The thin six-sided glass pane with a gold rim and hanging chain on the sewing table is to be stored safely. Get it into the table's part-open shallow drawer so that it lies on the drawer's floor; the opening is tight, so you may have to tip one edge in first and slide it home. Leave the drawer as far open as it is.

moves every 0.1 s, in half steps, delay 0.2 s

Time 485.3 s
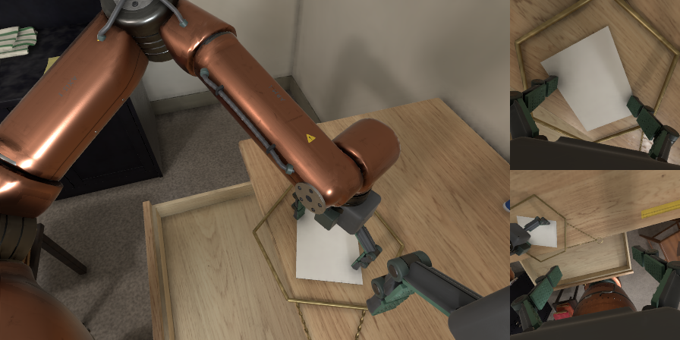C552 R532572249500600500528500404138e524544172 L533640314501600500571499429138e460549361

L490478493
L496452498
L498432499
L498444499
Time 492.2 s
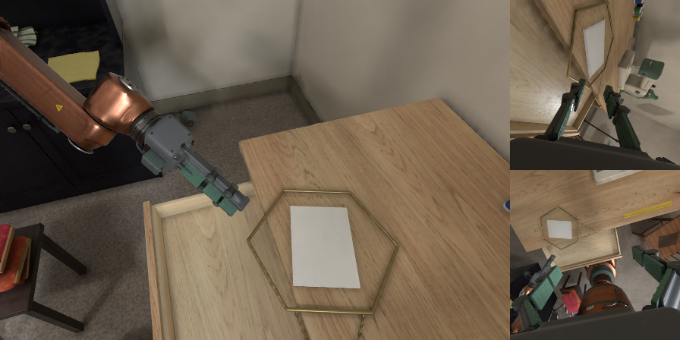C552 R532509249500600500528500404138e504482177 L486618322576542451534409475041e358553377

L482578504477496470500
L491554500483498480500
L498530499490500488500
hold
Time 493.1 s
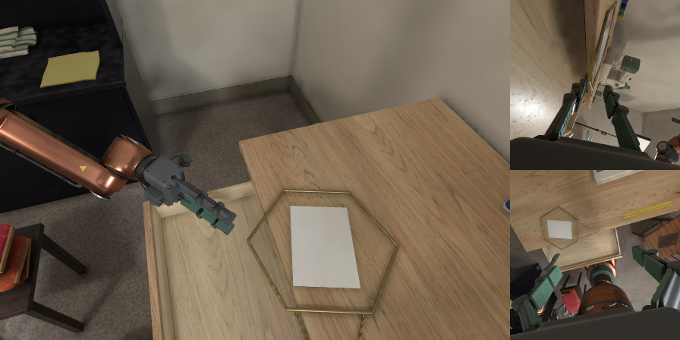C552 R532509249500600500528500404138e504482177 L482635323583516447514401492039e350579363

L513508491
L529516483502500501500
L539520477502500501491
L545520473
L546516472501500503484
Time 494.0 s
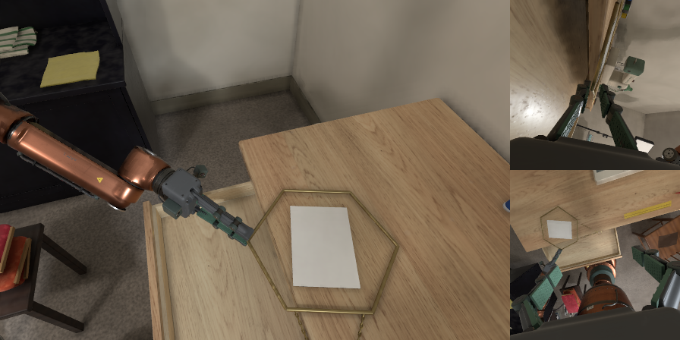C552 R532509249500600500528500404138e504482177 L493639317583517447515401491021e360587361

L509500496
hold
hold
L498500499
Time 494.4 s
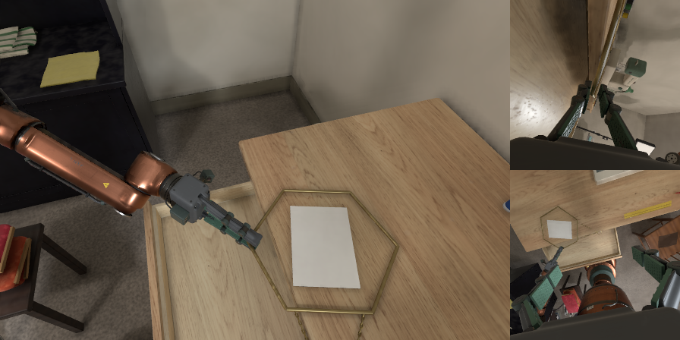C552 R532509249500600500528500404138e504482177 L496640315584517448515402491018e362589360

hold
hold
hold
L500500500500500500481
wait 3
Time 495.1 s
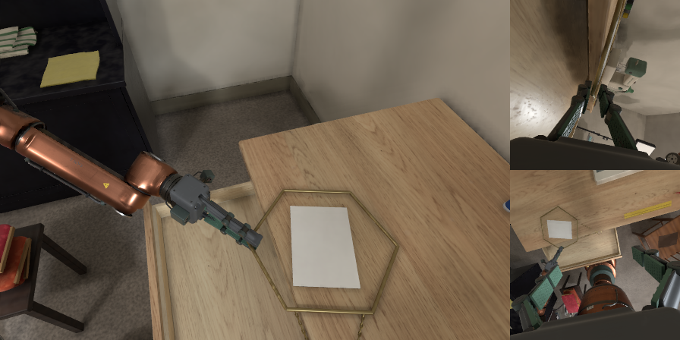C552 R532509249500600500528500404138e504482177 L496640315584518448515402491015e362589360

hold
hold
hold
hold
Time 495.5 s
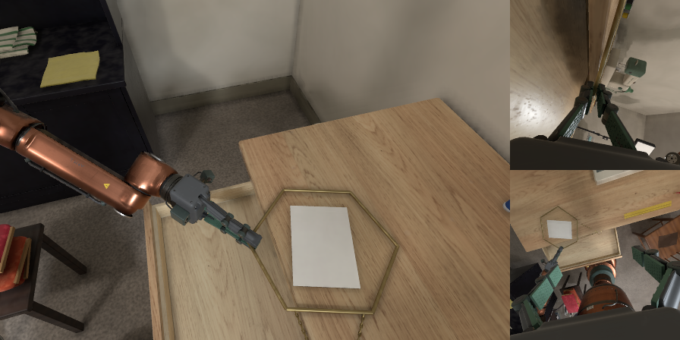C552 R532509249500600500528500404138e504482177 L496640315584517448515401491009e362589360

L500496500
L500490500503500504500
L500476500
L500462500
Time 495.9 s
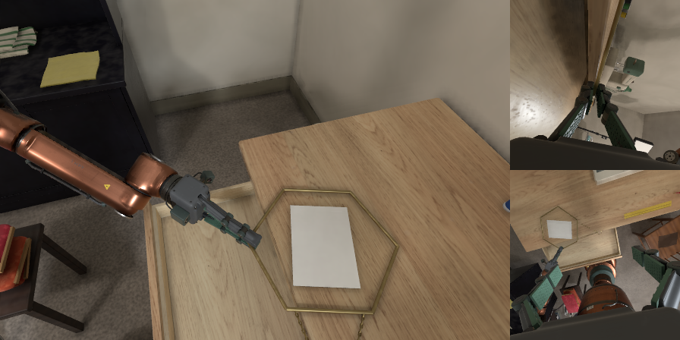C552 R532509249500600500528500404138e504482177 L496640315584515448513401492009e361590360

L500444500
L500432500
L498426499
L500424500
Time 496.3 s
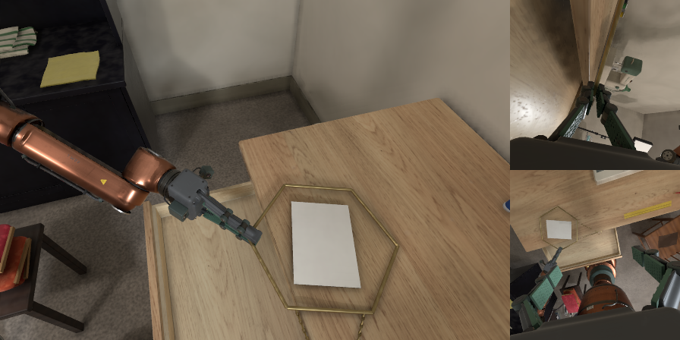C552 R532509249500600500528500404138e504482177 L496633315584516448514401492006e360585363

L499436497
L501450498499502493500
L501470498
hold
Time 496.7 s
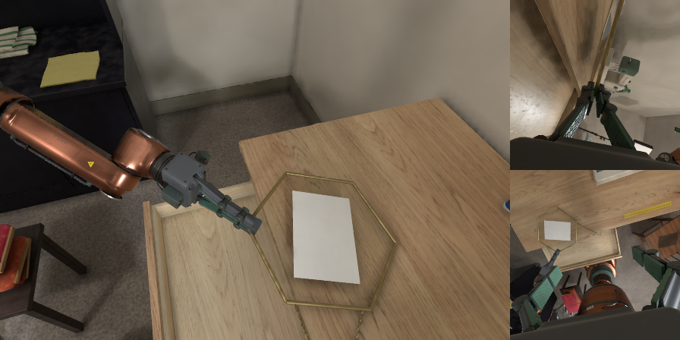C552 R532509249500600500528500404138e504482177 L496621315583520448517402491006e358578367

L500492500
L498496499498500495500
hold
hold
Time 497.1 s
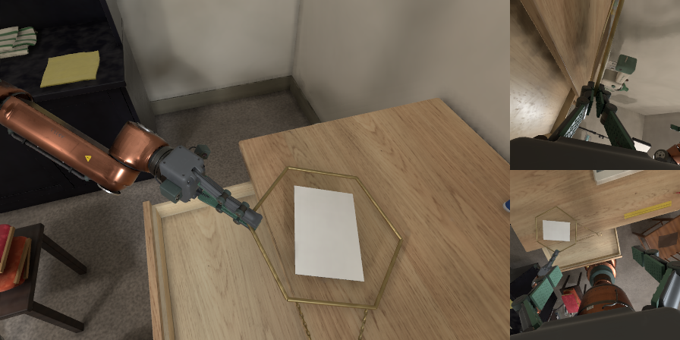C552 R532509249500600500528500404138e504482177 L496619315583519448516402491006e358578367

L500498500500500496500
L495496497
L482494495497502496500
L456488489494504499500
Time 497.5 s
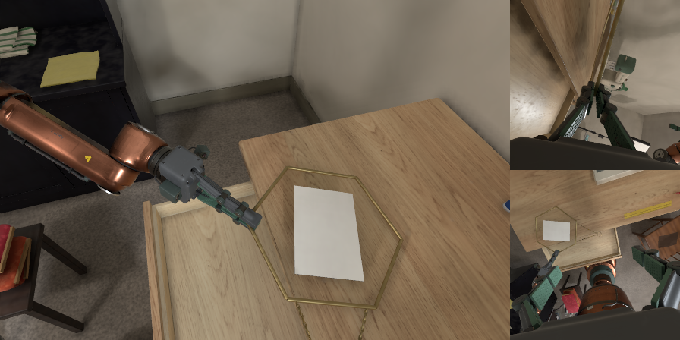C552 R532509249500600500528500404138e504482177 L495619315583518448516402491006e358578367

L428482484489506504500
L401478479486508506500
L383476474485510508500e423430506
L375474473482510509500e422422503
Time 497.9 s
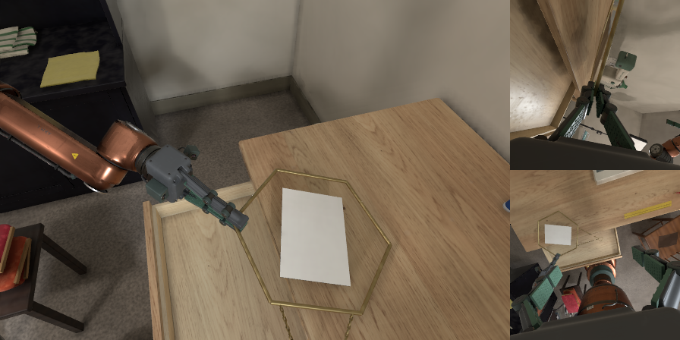C552 R532509249500600500528500404138e504482177 L485617313581518445519402495006e351572368

L374472470482510509500e428414502
L374472470482510509500e432412497
L374472470482512509500e438404498
L379482473482510509500e449416494
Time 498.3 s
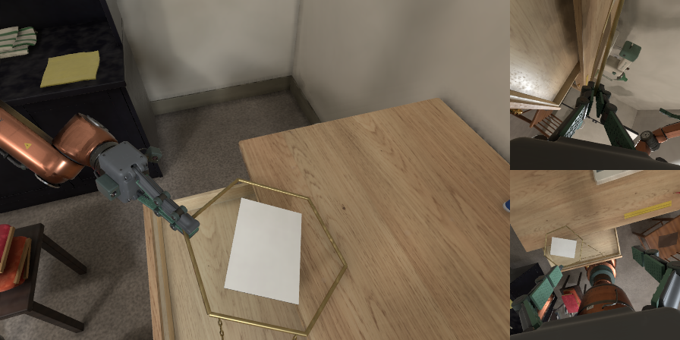C552 R532509249500600500528500404138e503482177 L463613309577519439526404504006e338556369

L394494475483510507500e462434494
L418518481487506504500e477470493
L448544487492506503500e488512492
L474568494496502500500
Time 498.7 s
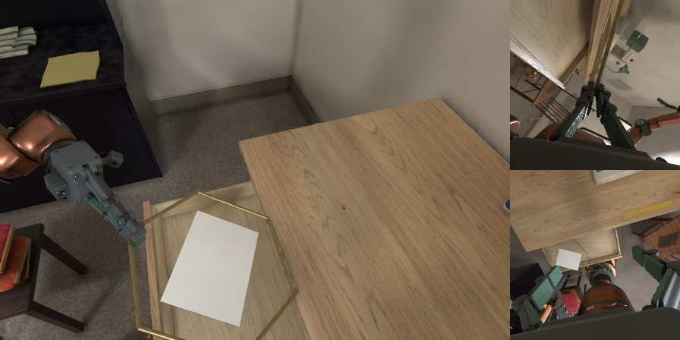C552 R532509249500600500528500404138e504482177 L444611304572518433533406511006e331543368

L494582499
L512580504
L529570508
L549552514
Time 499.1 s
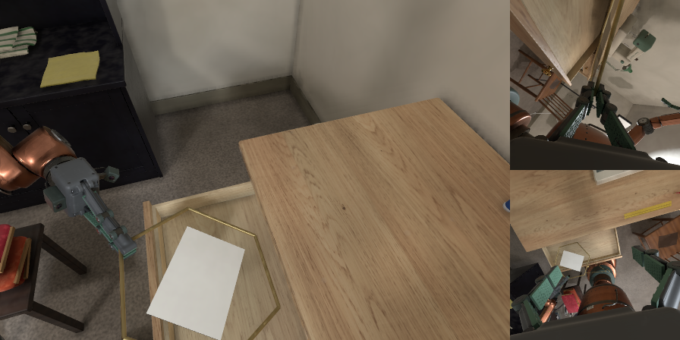C552 R532509249500600500528500404138e504482177 L442626304571517432534407513006e332553366

L566540520
L578530524
L583524526
L584522524
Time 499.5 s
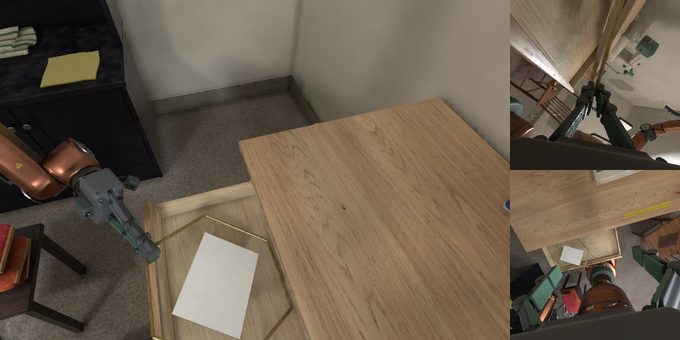C552 R532509249500600500528500404138e503482177 L452633307571517431535407512006e340563367

L582522524
L578524524
L570524522501500498500
L556522517504500497500
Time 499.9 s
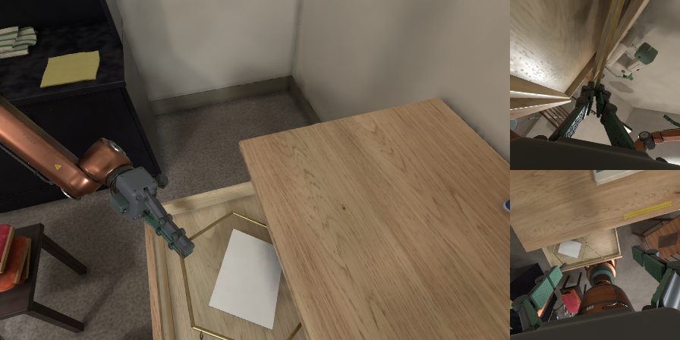C552 R532509249500600500528500404138e503482177 L466637311571517431535407512006e351570369

L538520510507502499500
L521518502514502498500
L508516497521504497500
L499518493528506498500
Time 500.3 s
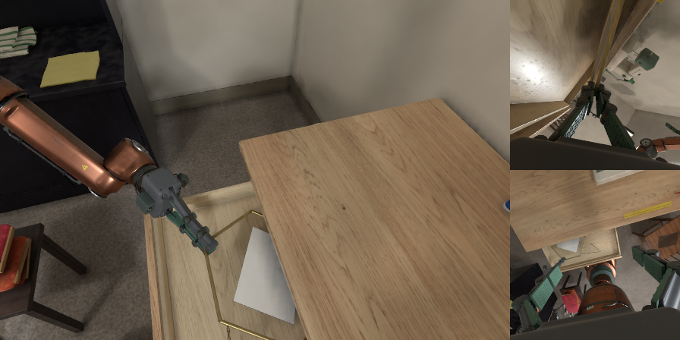C552 R532509249500600500528500404138e503482177 L474641313570521431536407508006e359573370

L493518492531506500500
L493518492535506502506
L491520491535506506500
L492524494536506514515
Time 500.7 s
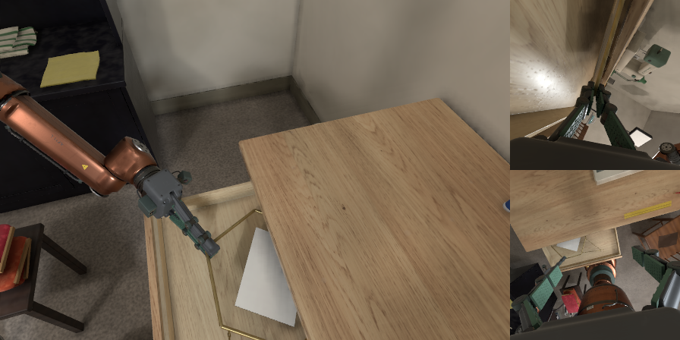C552 R532509249500600500528500404138e504482177 L474644312568532434532406488007e359572370

L493522492537504516500
L496520494535504515507
L496522494532504516500
L497526496529504519509
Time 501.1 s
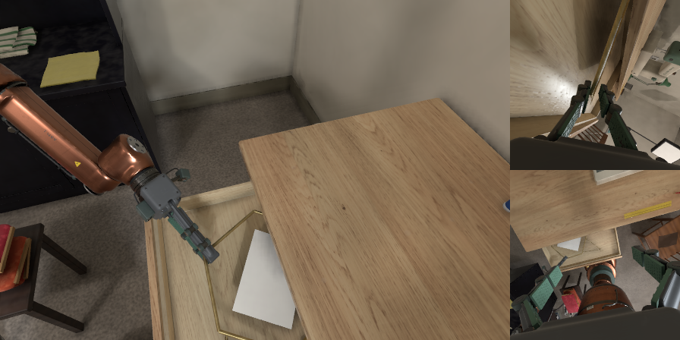C552 R532509249500600500528500404138e504482177 L473648311564548440538413470021e361566374

L499530497525502522500
L501532498520500522514
L500532500519500521500
L496528503516500517500
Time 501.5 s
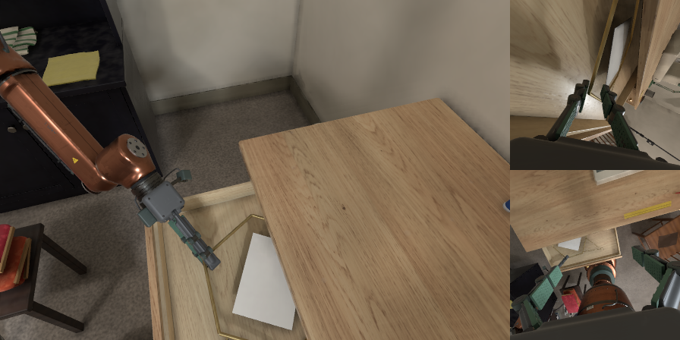C552 R532509249500600500528500404138e503482177 L473653310557564448547423457035e372560378

L493522505516502517500
L487514509514502516500
L484506514514500516500e556446513
L480504517514500516503
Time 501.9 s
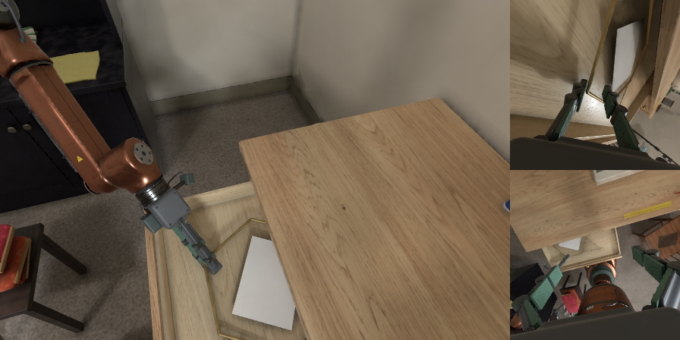C552 R532509249500600500528500404138e503482177 L472658311550574455554433450035e382554380

L481500515515500514500
L484500514512500513500
L487502512508500511500
L492500507
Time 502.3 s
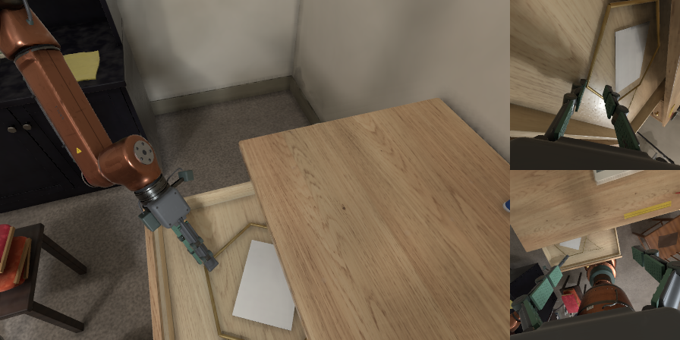C552 R532509249500600500528500404138e503482177 L469658314544581461560442445038e390546382

hold
L497500501502500501500
hold
hold
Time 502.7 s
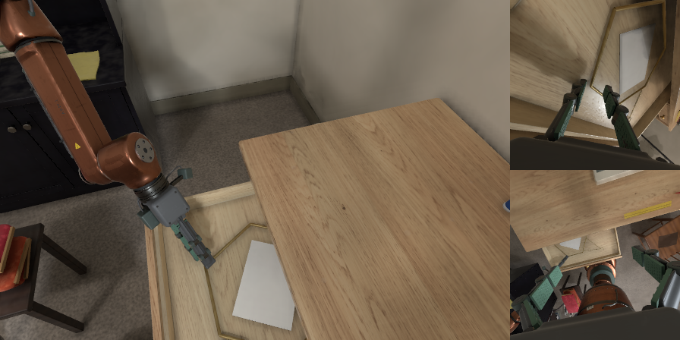C552 R532509249500600500528500404138e504482177 L468658315541583463561444444038e392543382

hold
L498488499
L497474501
L496448503
L495426506
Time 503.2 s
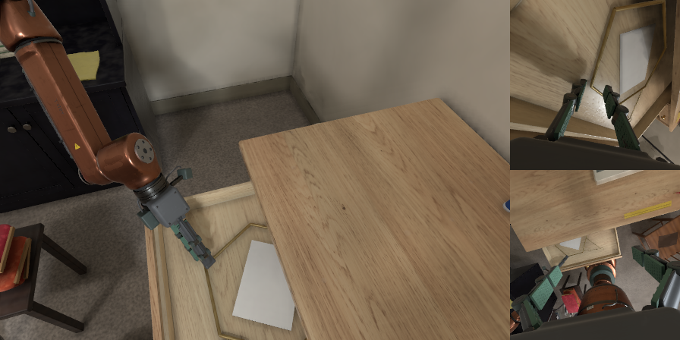C552 R532509249500600500528500404138e504482177 L468658314541583463561445444038e391542382

L492402507
L491388509
L489382508
L489382508e471384490
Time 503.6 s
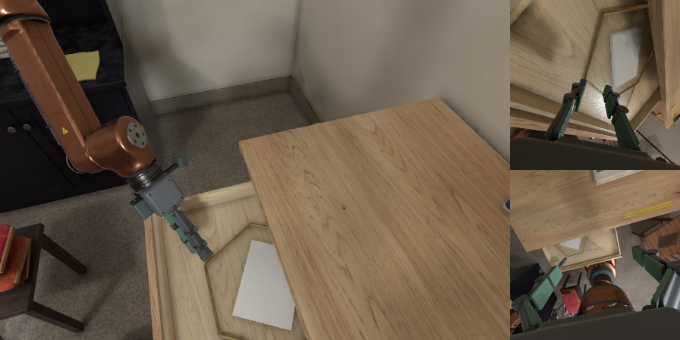C552 R532509249500600500528500404138e504482177 L467644316541583463561445444038e388528383

L489390508e467394486
L492402507e463410484
L494426504e470436485
L495450502e481454488
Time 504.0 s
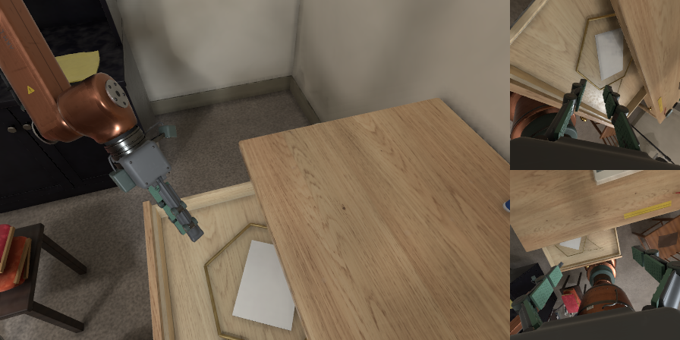C552 R532509249500600500528500404138e504482177 L465624317542583463561445444038e382510381

L497474501
hold
hold
hold
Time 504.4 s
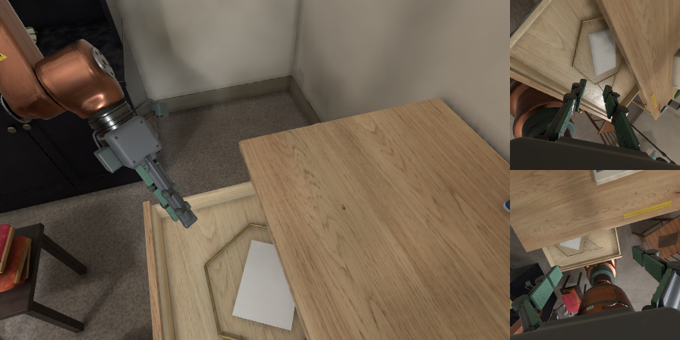C552 R532509249500600500528500404138e504482177 L464616318542583463561444444038e379504380

hold
hold
hold
hold
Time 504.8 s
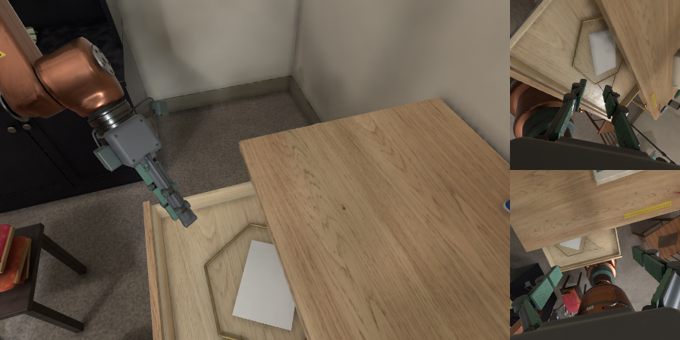C552 R532509249500600500528500404138e504482177 L464616318541583463561445444038e379504380

hold
hold
hold
hold
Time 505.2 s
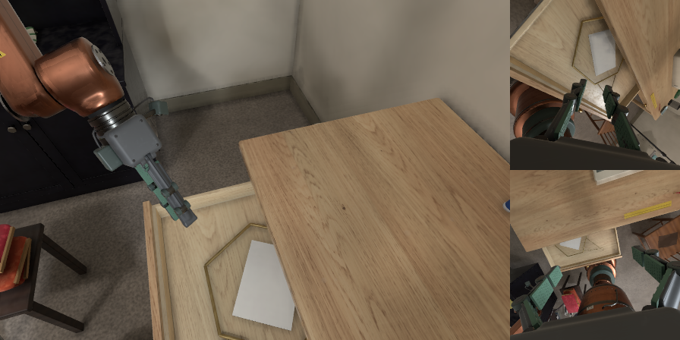C552 R532509249500600500528500404138e504482177 L464616318541583463561445444038e379504380

done
